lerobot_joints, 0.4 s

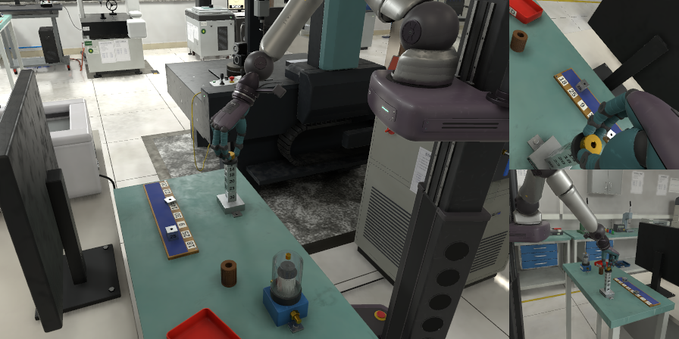R joints 62 66 47 110 142 -9 135, 487 -60 1016, 0 1 -100, 74 67 0, 17, tips 18 32 124, 24 62 125, 7 65 126, -10 43 56, -22 42 51. Torso joints 919. Base. Camera 455 854 1455, -3 -88 -47, -100 3 1
{"j1.pos": 61.8, "j2.pos": 66.3, "j3.pos": 47.3, "j4.pos": 110.4, "j5.pos": 142.3, "j6.pos": -9.0, "j7.pos": 134.8, "grip.pos": 18, "thumb_x.pos": 18.0, "thumb_y.pos": 31.6, "thumb_z.pos": 123.9, "index_x.pos": 23.6, "index_y.pos": 61.9, "index_z.pos": 124.8, "middle_x.pos": 6.6, "middle_y.pos": 65.1, "middle_z.pos": 126.0, "ring_x.pos": -10.1, "ring_y.pos": 43.3, "ring_z.pos": 55.8, "little_x.pos": -21.9, "little_y.pos": 41.8, "little_z.pos": 50.9, "t1.pos": 919.5, "forward.pos": 0.0, "left.pos": 0.0, "turn_left.pos": 0.0}

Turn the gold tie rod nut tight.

{"j1.pos": 67.2, "j2.pos": 76.3, "j3.pos": 58.4, "j4.pos": 103.2, "j5.pos": 135.9, "j6.pos": -29.4, "j7.pos": 120.7, "grip.pos": 22, "thumb_x.pos": 16.5, "thumb_y.pos": 27.3, "thumb_z.pos": 123.4, "index_x.pos": 24.4, "index_y.pos": 62.0, "index_z.pos": 124.2, "middle_x.pos": 6.7, "middle_y.pos": 70.2, "middle_z.pos": 126.1, "ring_x.pos": -10.2, "ring_y.pos": 43.6, "ring_z.pos": 55.6, "little_x.pos": -21.5, "little_y.pos": 41.8, "little_z.pos": 50.9, "t1.pos": 919.1, "forward.pos": 0.0, "left.pos": 0.0, "turn_left.pos": 0.0}
